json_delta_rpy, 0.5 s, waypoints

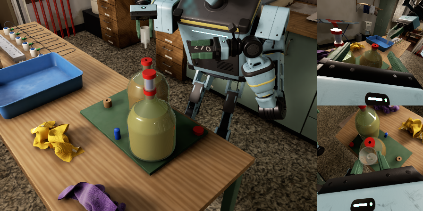R 390 -208 377, 53 34 -77, 55 -84 0, 38. L 419 26 374, 40 -91 -7, -91 -40 -5, 110. Base. Camera 1325 372 837, -70 -39 -60, -48 88 -2

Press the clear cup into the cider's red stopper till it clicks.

{"right": {"position": {"x": 38.0, "y": 25.7, "z": -1.0}, "rotation": {"roll": 0.0, "pitch": 0.0, "yaw": -0.1}, "grip": 0.00}, "left": {"position": {"x": -0.1, "y": 0.0, "z": 0.1}}, "base": {"forward": 0.1, "left": 0.1, "turn_left": 0.0}}
